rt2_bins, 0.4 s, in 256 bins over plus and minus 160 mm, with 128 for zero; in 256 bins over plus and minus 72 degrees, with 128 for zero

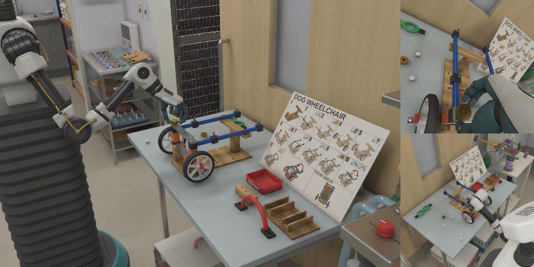R 481 -358 168, 0 0 -100, 89 -45 0, 32, tips 15 23 124, 24 71 125, 6 69 124, -9 42 57, -22 42 51. Base. Camera 0 -1630 734, 38 82 -42, 90 -44 -5

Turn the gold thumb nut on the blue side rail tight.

0 127 128 128 128 128 204 162 128 128 128 128 129 128 128 131 129 127 126 133 129 125 132 128 128 128
